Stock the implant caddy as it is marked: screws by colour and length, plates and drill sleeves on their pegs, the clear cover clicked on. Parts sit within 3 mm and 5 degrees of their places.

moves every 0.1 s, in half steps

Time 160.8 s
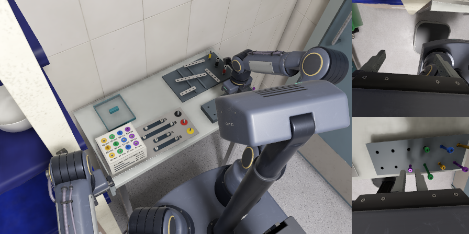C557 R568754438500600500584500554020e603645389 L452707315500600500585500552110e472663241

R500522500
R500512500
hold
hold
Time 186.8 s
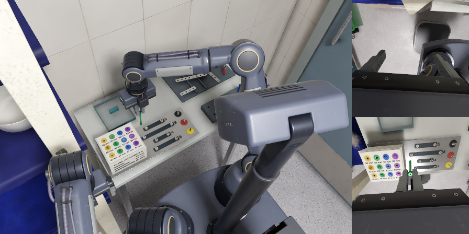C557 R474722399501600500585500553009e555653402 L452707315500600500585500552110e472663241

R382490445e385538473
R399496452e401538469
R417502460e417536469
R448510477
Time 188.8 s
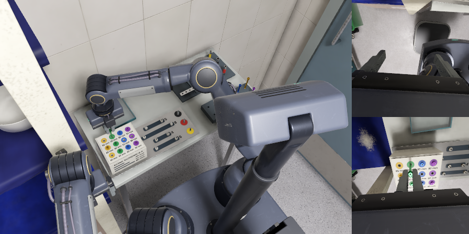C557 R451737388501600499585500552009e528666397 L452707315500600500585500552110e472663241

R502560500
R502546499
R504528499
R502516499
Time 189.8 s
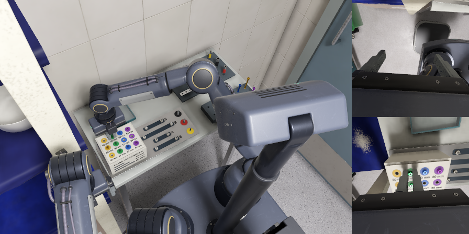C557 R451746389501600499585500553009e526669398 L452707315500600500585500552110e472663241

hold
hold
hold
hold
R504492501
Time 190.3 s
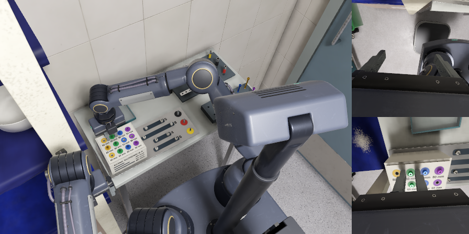C557 R451747388501600499585500553020e526669398 L452707315500600500585500552110e472663241

R506478501e505498505
R518470509
R544472523
R573480537
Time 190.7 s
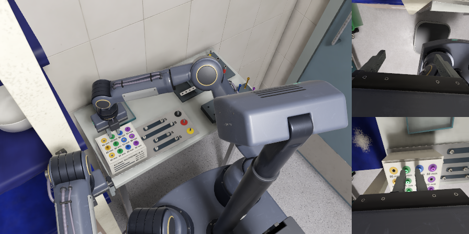C557 R455742391501600499585500553020e531666400 L452707315500600500585500552110e472663241

R600488552
R615494560
R618496563e606468529
R620496565e608472523
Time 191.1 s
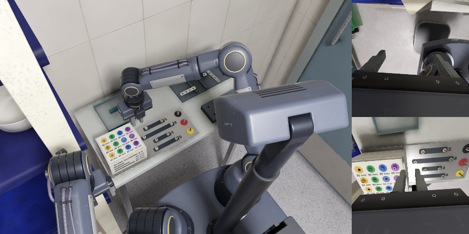C557 R477740403501600499585500553020e551658407 L452707315500600500585500552110e472663241

R620498565e607474511
R618498563e601474499
R618498563e599476490
R622498564e598478481
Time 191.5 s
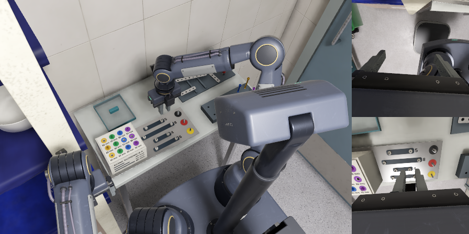C557 R502740416500600499585500553020e574652407 L452707315500600500585500552110e472663241

R620498563e589482475
R620498565502498500500e582484469
R618498565
R618498563
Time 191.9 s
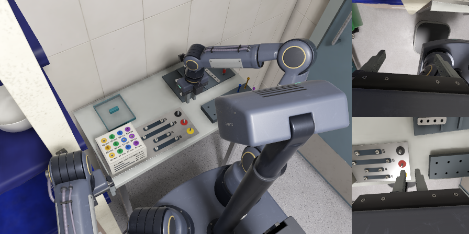C557 R527740430500600499584501554020e591649401 L452707315500600500585500552110e472663241

R618496563
R616498562
R620498565
R618498563
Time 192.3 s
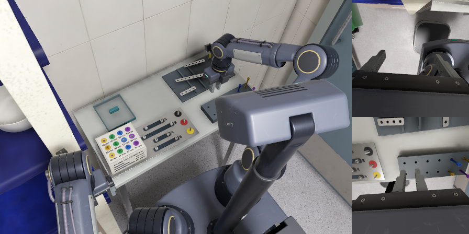C557 R551740443500600499584501554020e601647394 L452707315500600500585500552110e472663241

R616498562
R609500559502500499500
R591504548
R565508535e518512509
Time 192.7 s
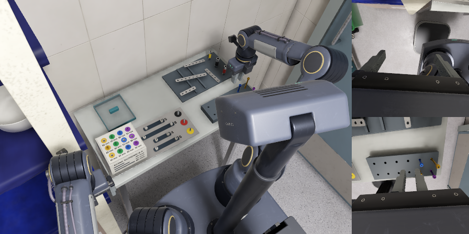C557 R574740455500600500584500554020e605647392 L452707315500600500585500552110e472663241

R536514520
R516514508
hold
R500502498
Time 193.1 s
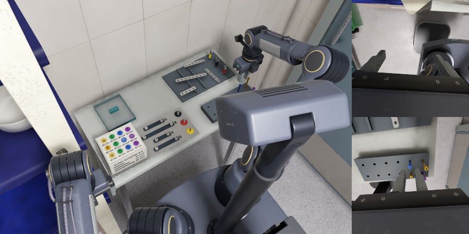C557 R579743458500600500584500554020e607649394 L452707315500600500585500552110e472663241

hold
hold
R500514498
R500532498
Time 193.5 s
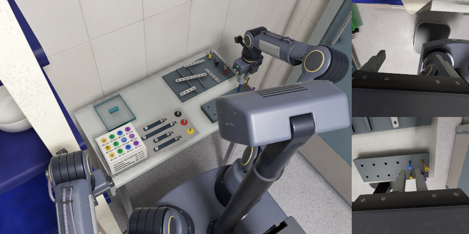C557 R579745458500600500584500554020e607649394 L452707315500600500585500552110e472663241

R500542498
R500538500
R500526498
R500514498
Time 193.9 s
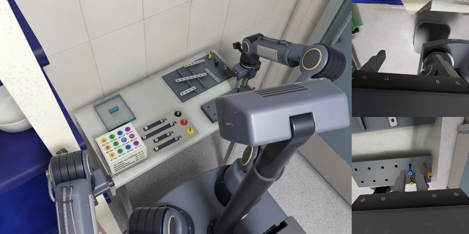C557 R579752458500600500584500554020e607652398 L452707315500600500585500552110e472663241

hold
hold
R500498498500500500480
hold
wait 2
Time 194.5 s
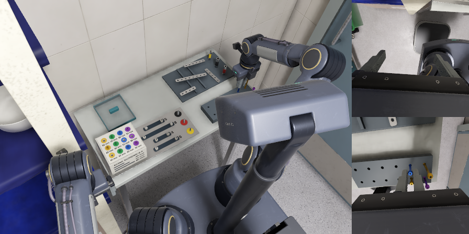C557 R579752458500600500584500554010e607652398 L452707315500600500585500552110e472663241

hold
hold
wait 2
R500482500
R500464500
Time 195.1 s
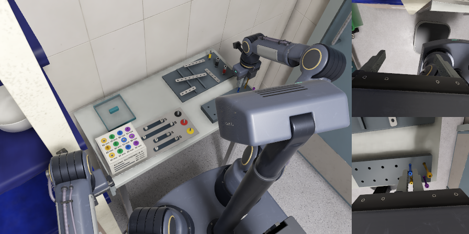C557 R579750458500600500584500554009e607652398 L452707315500600500585500552110e472663241

R497444497
R492438492
R469446478
R440464460
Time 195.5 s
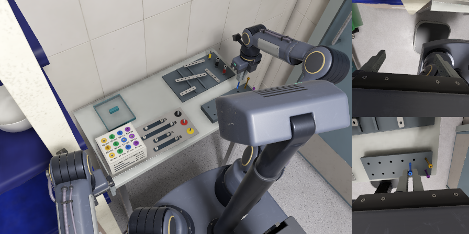C557 R574739455500600500584500554009e606648392 L452707315500600500585500552110e472663241

R411478442
R392484431
R383486425
R381486424
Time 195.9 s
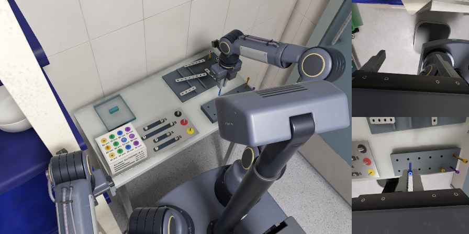C557 R552736441501600500584499554009e602645389 L452707315500600500585500552110e472663241

R385486425e477502519
R385488425e470506529
R386488428e461508533
R383486425e448510536
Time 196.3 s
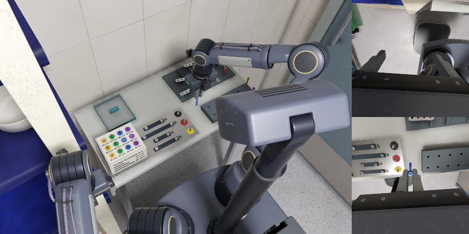C557 R527733426501600500584499554009e595646395 L452707315500600500585500552110e472663241

R383486425500502502500
R384486427
R385486425
R387486426
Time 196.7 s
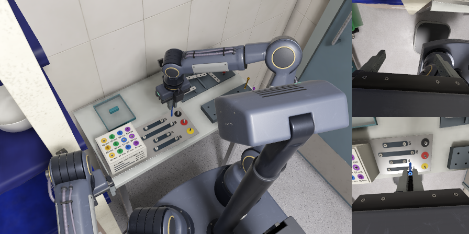C557 R503730411501600500585499553009e579648402 L452707315500600500585500552110e472663241

R383486425
R385486425e395524508
R387488426e395526500
R390488429e394526488
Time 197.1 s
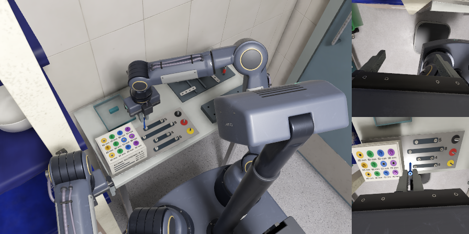C557 R481728397501600500585499553009e557653403 L452707315500600500585500552110e472663241

R404492439e406524478
R423496447e421524476
R451506465
R475512483
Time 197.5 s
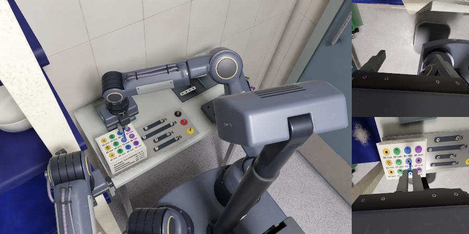C557 R463728386501600500585499553009e540658399 L452707315500600500585500552110e472663241

R493510496
hold
hold
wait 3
R506496501
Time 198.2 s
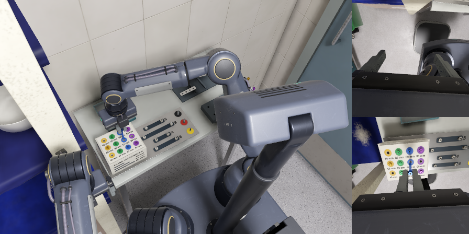C557 R463729386500600500585500553009e539658399 L452707315500600500585500552110e472663241

hold
hold
hold
R502504499
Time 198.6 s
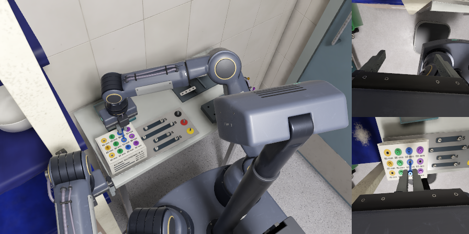C557 R463729386500600500585500553009e539658399 L452707315500600500585500552110e472663241

R502508499
R502514500
R504520501
R504530499
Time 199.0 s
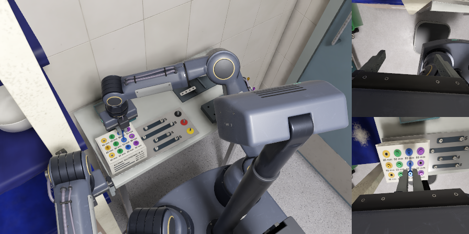C557 R463733386500600500585500553009e539659399 L452707315500600500585500552110e472663241

R502540499
R502550499
R502552499
R504542501
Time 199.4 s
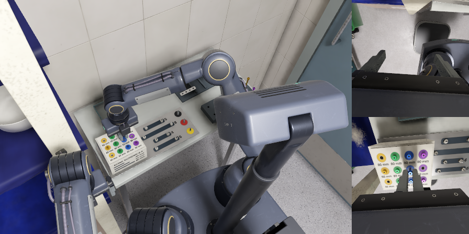C557 R463743386500600500585500553009e537661401 L452707315500600500585500552110e472663241

R504528501
R502518499
R502510499
hold
hold
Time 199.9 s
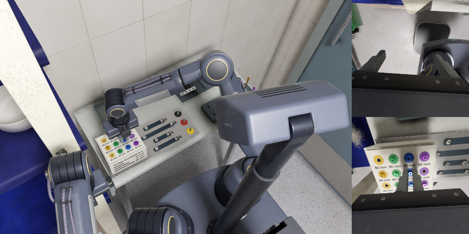C557 R463746386500600500585500553009e536663401 L452707315500600500585500552110e472663241

R504504501500502500511
hold
hold
hold
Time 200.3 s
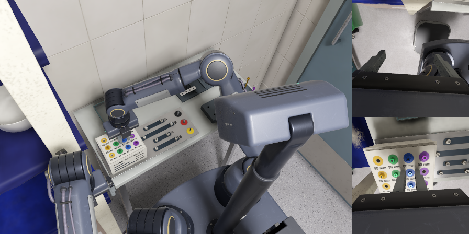C557 R463747386500600500585500552020e535663401 L452707315500600500585500552110e472663241

R502500499
hold
R502492499
R506478501e507498504
R522468510
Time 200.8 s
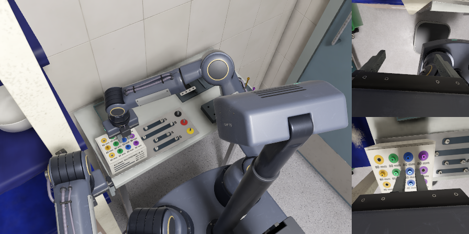C557 R463744386500600500585500552020e536662401 L452707315500600500585500552110e472663241

R549470525
R579480539
R606490554
R621496561500498500500
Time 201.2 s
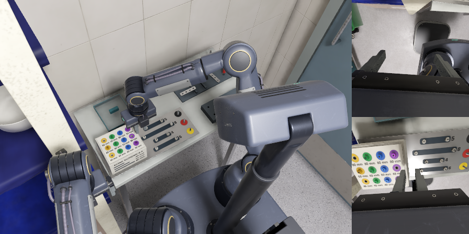C557 R481741395500600500585500552020e551656404 L452707315500600500585500552110e472663241

R628496565e618472513
R624498562
R626498563
R624498562
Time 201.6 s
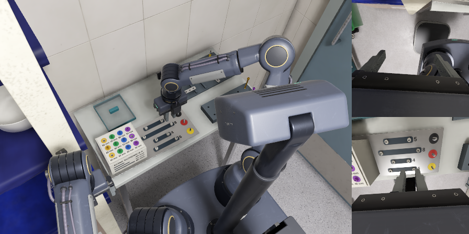C557 R507740408499600500585500553020e576650404 L452707315500600500585500552110e472663241

R623498562
R626498565
R624498564
R622498564
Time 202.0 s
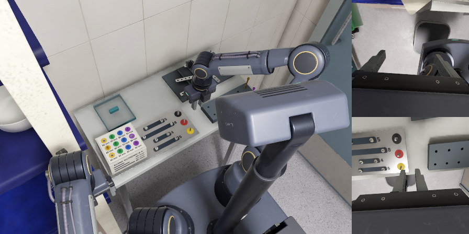C557 R533740422499600500585501553020e595645394 L452707315500600500585500552110e472663241

R621498561500498498500
R623498562
R626498565
R622498564
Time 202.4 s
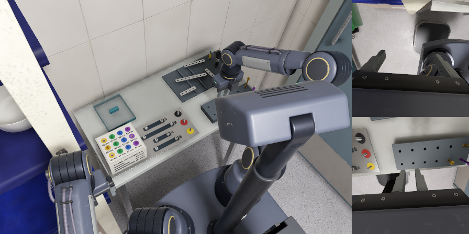C557 R559740435500600500585500553020e602643384 L452707315500600500585500552110e472663241

R620498563
R615500558
R597504549e519510507
R569508536
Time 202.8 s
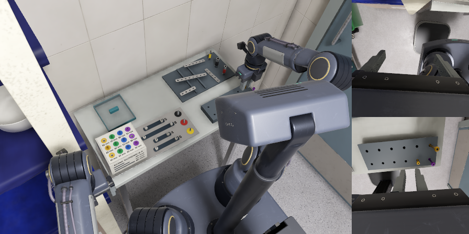C557 R581741447500600500585500553020e606643383 L452707315500600500585500552110e472663241

R542514521
R518514509
hold
hold
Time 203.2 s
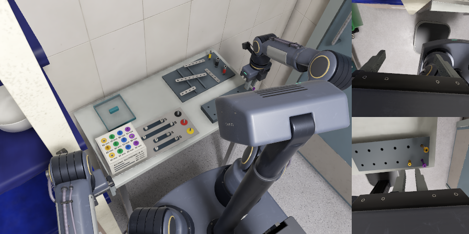C557 R585743449500600500584500554020e607645385 L452707315500600500585500552110e472663241

hold
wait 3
R498500500
hold
hold
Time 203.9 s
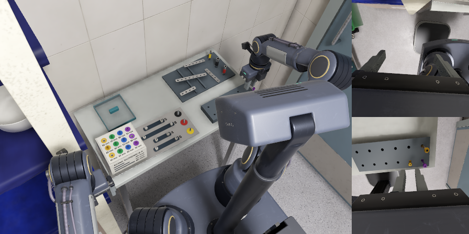C557 R585743449500600500584500554020e607645385 L452707315500600500585500552110e472663241

hold
R499516498
R499534498
R500546498
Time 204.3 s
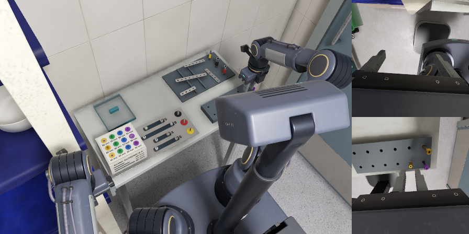C557 R584747449500600500584500554020e608646387 L452707315500600500585500552110e472663241

R500548498
R500544498
R500536500
R500522500
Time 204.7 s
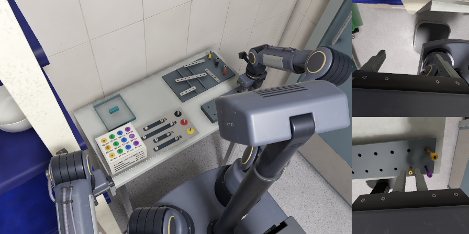C557 R584756449500600500584500554020e608649392 L452707315500600500585500552110e472663241

R500512498
hold
hold
R500498500500500500480
hold
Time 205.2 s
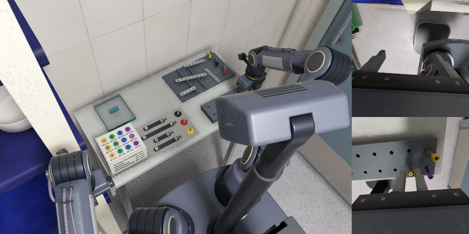C557 R584757449500600500584500554020e609649393 L452707315500600500585500552110e472663241

hold
hold
hold
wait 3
R500484498
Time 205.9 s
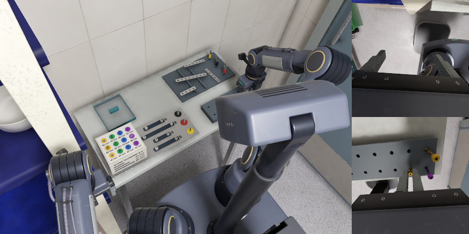C557 R584757449500600500584500554009e608649393 L452707315500600500585500552110e472663241

R500464498
R499444498
R491436494
R466446479
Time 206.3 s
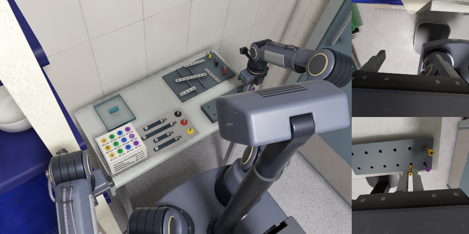C557 R584747448500600500584500554009e607646387 L452707315500600500585500552110e472663241

R436466461
R407478443
R392482431
R380484426
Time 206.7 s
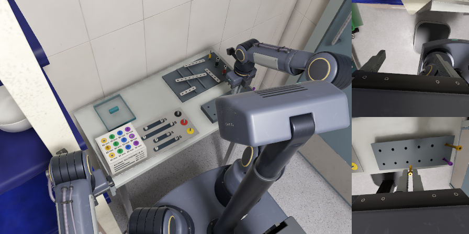C557 R566741438501600500584499554009e604643382 L452707315500600500585500552110e472663241

R380486426
R380488426
R384488427e476508537
R380486426e467512549
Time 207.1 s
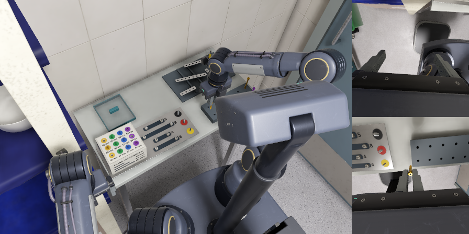C557 R541739423501600500584499554009e600643387 L452707315500600500585500552110e472663241

R380486426
R380486426
R382486429500502502500
R382486429
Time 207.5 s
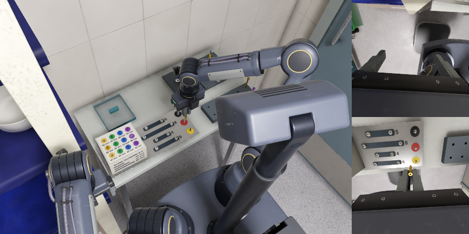C557 R516736408501600500585499553009e587646398 L452707315500600500585500552110e472663241

R382486427
R382486427e395524525
R382486427e389526515
R384486429e386526500
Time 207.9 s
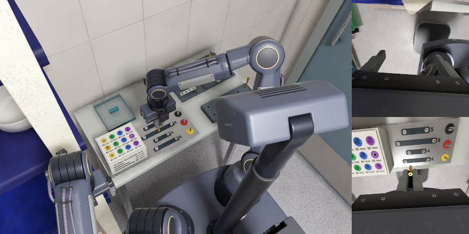C557 R491733393501600500585499553009e565651403 L452707315500600500585500552110e472663241

R382488427e382528485
R382492427e383532474
R390494431500500502500
R400498438
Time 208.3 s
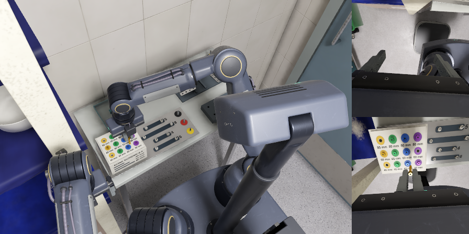C557 R466731377501600500585499553009e539657398 L452707315500600500585500552110e472662241

R422504451
R446510468
R475514483
R493510494
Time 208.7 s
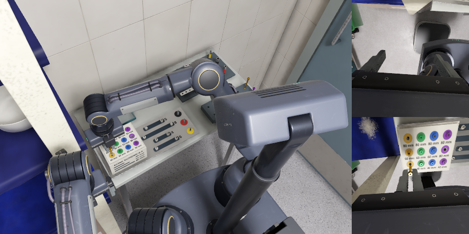C557 R453733370501600500585500553009e527662392 L452707315500600500585500552110e472663241

hold
hold
hold
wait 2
R506498501
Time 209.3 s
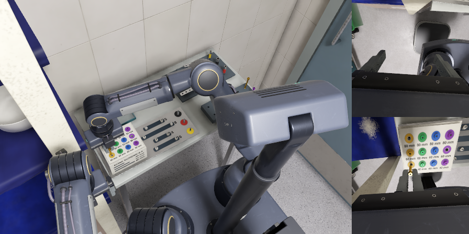C557 R453734370500600500585500553009e527662392 L452707315500600500585500552110e472663241

hold
hold
hold
R502502499
R502506499
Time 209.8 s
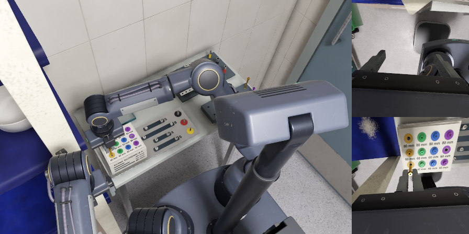C557 R453734370500600500585500553009e527662392 L452707315500600500585500552110e472663241

R504512499
R504518499
R502528500
R502536500e491516510
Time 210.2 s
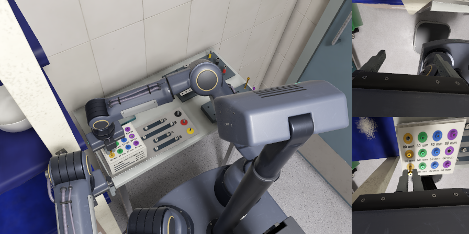C557 R453738370500600500585500553009e527663392 L452707315500600500585500552110e472663241

R502538500
R502534499
R502524499
R502516499
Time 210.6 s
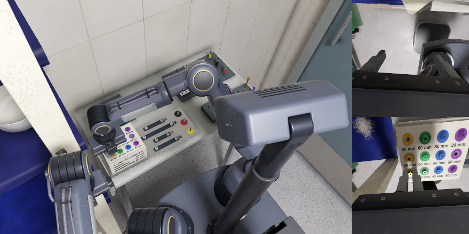C557 R453746370500600500585500553009e525666394 L452707315500600500585500552110e472663241

hold
hold
R502502499500502500511
hold
hold
